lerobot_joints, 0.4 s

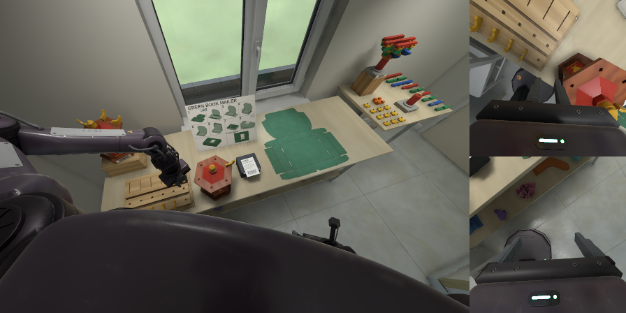R joints -60 5 10 132 -18 -51 18, 229 -260 189, 34 0 -94, 0 -100 0, 110. L joints 79 70 -118 115 -56 -19 10, 330 308 207, 0 0 -100, 86 -50 0, 26. Torso joints 885. Base. Camera 119 16 872, 51 11 -85, 22 -98 0
{"right_j1.pos": -59.8, "right_j2.pos": 5.0, "right_j3.pos": 10.1, "right_j4.pos": 132.4, "right_j5.pos": -17.9, "right_j6.pos": -51.4, "right_j7.pos": 17.6, "right_grip.pos": 100, "left_j1.pos": 78.8, "left_j2.pos": 70.3, "left_j3.pos": -117.5, "left_j4.pos": 115.0, "left_j5.pos": -56.0, "left_j6.pos": -18.6, "left_j7.pos": 9.8, "left_grip.pos": 24, "t1.pos": 884.6, "forward.pos": 0.0, "left.pos": 0.0, "turn_left.pos": 0.0}

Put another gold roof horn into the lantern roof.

{"right_j1.pos": -59.5, "right_j2.pos": 5.0, "right_j3.pos": 10.1, "right_j4.pos": 132.3, "right_j5.pos": -17.9, "right_j6.pos": -51.7, "right_j7.pos": 17.6, "right_grip.pos": 100, "left_j1.pos": 70.0, "left_j2.pos": 75.5, "left_j3.pos": -124.8, "left_j4.pos": 107.4, "left_j5.pos": -38.1, "left_j6.pos": -18.8, "left_j7.pos": -30.2, "left_grip.pos": 24, "t1.pos": 884.5, "forward.pos": -0.2, "left.pos": -0.1, "turn_left.pos": 0.0}
